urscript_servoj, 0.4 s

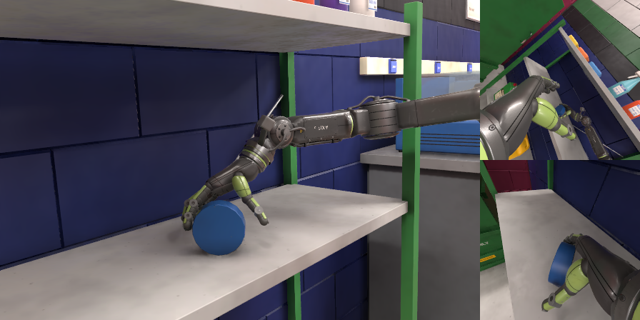R joints 73 57 -73 71 -98 44 -139, 649 -362 906, 16 47 -87, 94 -33 0, 96, tips 15 -26 115, 21 120 115, 4 120 117, -13 121 113, -28 117 92. L joints 22 16 -4 144 49 -67 94, 403 57 1139, 16 -99 6, -99 -16 3, 96, tips 15 12 123, 21 -106 124, 4 -106 125, -13 -107 122, -28 -104 102. Torso joints 365. Camera 853 382 1151, -30 -94 -15, -95 31 -5
servoj([1.2797, 0.9925, -1.2740, 1.2331, -1.7057, 0.7635, -2.4204]) # right
rq_move(0) # right
set_thumb([0.015, -0.026, 0.115]) # right
set_index([0.021, 0.120, 0.115]) # right
set_middle([0.004, 0.120, 0.117]) # right
set_ring([-0.013, 0.121, 0.113]) # right
set_little([-0.028, 0.117, 0.092]) # right
servoj([0.3861, 0.2859, -0.0620, 2.5130, 0.8480, -1.1647, 1.6402]) # left
rq_move(0) # left
set_thumb([0.015, 0.012, 0.123]) # left
set_index([0.021, -0.106, 0.124]) # left
set_middle([0.004, -0.106, 0.125]) # left
set_ring([-0.013, -0.107, 0.122]) # left
set_little([-0.028, -0.104, 0.102]) # left
set_torso([0.365])

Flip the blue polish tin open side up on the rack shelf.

servoj([1.0870, 1.0131, -1.0940, 1.1505, -1.2882, 0.6217, -2.7133]) # right
set_thumb([0.015, -0.025, 0.115]) # right
set_index([0.021, 0.119, 0.116]) # right
set_middle([0.003, 0.121, 0.117]) # right
